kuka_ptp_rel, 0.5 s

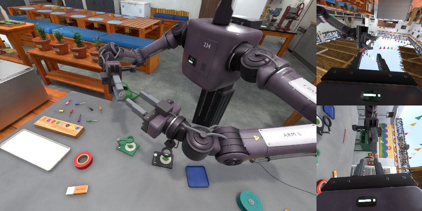R joints 50 28 -40 95 -47 17 139, 547 82 1105, 12 99 -6, -9 7 99, 29. L joints 56 81 -69 114 11 39 81, 517 153 1120, 35 -93 12, 93 36 3, 45. Torso joints 680. Camera 649 470 1384, -42 -64 -64, -86 50 6

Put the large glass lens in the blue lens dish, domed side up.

R: PTP_REL {A1 -8.04, A2 -2.46, A3 3.38, A4 0.71, A5 6.91, A6 2.55, A7 3.29}
R: GRIP(24.3)
L: PTP_REL {A1 0.62, A2 -3.40, A3 0.12, A4 -0.30, A5 -2.02, A6 -2.75, A7 -1.51}
